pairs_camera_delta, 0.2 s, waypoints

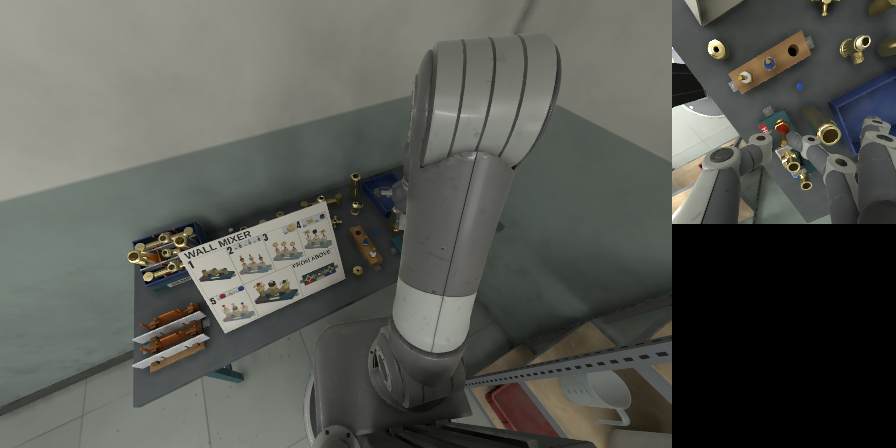R 215 -16 834, 1 54 84, 9 -84 54, 3, tips 0 -14 175, 30 108 171, 0 12 177, -30 108 171. Camera 819, 0 -59 -80

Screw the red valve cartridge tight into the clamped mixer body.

position x=+21 y=+1 z=-7 rotation rx=+0.0 ry=+5.1 rz=+6.9 grip=-3 thumb thumb_x=+0 thumb_y=+16 thumb_z=-7 index index_x=+0 index_y=+0 index_z=+0 middle middle_x=+0 middle_y=-25 middle_z=-13 ring ring_x=+0 ring_y=+0 ring_z=+0
